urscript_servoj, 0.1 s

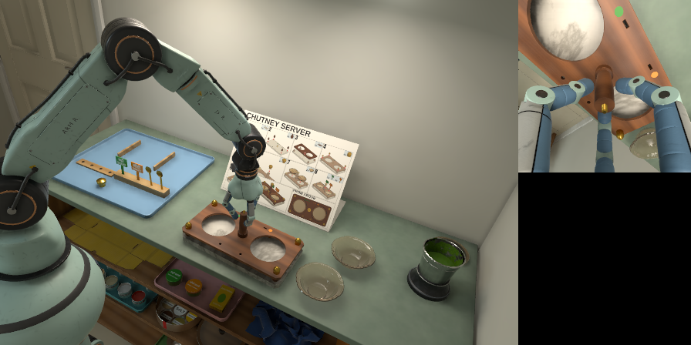R joints 37 34 102 6 40 27, 401 -307 118, 1 0 -100, 37 -93 1, 31, tips 0 -23 146, 20 12 147, -20 12 147. Torso joints 308. Base. Camera -315 -695 831, 74 36 -56, 48 -87 7
servoj([0.6461, 0.5875, 1.7729, 0.0965, 0.6985, 0.4756])
rq_move(200)
set_thumb([0.000, -0.023, 0.146])
set_index([0.020, 0.012, 0.147])
set_middle([-0.020, 0.012, 0.147])
set_torso([0.308])
set_base([0.000, 0.000, 0.0000])

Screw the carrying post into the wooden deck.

servoj([0.6496, 0.5888, 1.7710, 0.1021, 0.7034, -0.0031])
set_thumb([0.000, -0.022, 0.146])
set_index([0.020, 0.011, 0.147])
set_middle([-0.021, 0.012, 0.147])
set_base([0.000, 0.000, -0.0001])
